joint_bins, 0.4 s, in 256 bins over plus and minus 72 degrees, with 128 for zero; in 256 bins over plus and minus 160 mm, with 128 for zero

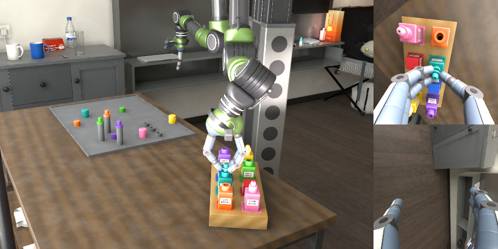R joints 66 -17 125 0 -109 0, 225 -539 121, 26 -58 -77, 31 -71 63, 126, tips 0 -75 146, 12 74 147, -12 74 147. L joints 82 22 79 37 -101 95, 210 725 109, -7 0 -100, 98 -18 -6, 10, tips 0 15 145, 12 -12 146, -12 -11 147. Torso joints 677. Base. Camera 430 1627 574, -12 -92 -36, -99 12 2

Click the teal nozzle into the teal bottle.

128 128 128 128 128 128 255 128 128 128 128 128 128 128 128 128 128 128 128 128 128 128 32 128 137 130 128 121 129 128 119 130 128 128 128 128
